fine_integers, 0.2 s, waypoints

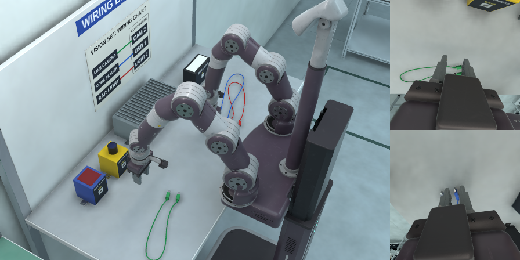R 360 -160 866, -1 0 -100, 99 11 -1, 24. L 416 256 950, 11 -10 -99, -1 -99 10, 38. Base. Camera -277 1141 2312, 33 -62 -71, -87 -49 2
36003,-16047,86593,-20960,-23349,140,2352,41648,25633,94966,30324,0,1617,3831,0,0,0

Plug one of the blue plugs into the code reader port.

35938,-16038,86256,-20752,-23531,147,2352,41669,25642,94961,30332,-2,1613,3831,14,-5,-2
